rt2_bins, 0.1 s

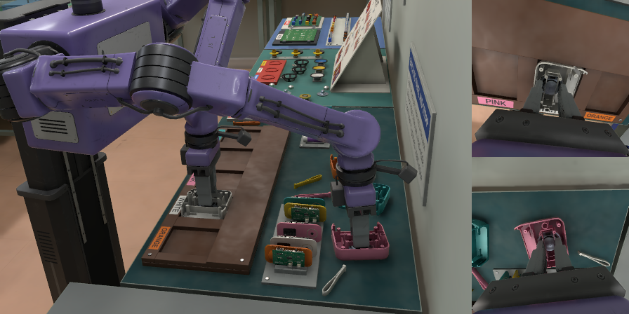R 630 -81 34, 8 2 -100, 32 -95 0, 20. L 294 -27 41, 0 0 -100, 16 -99 0, 32. Base. Camera 746 -914 618, -35 82 -44, 93 36 -6

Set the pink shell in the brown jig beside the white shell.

0 128 128 128 128 128 128 255 128 128 140 128 128 128 167 128 128 128
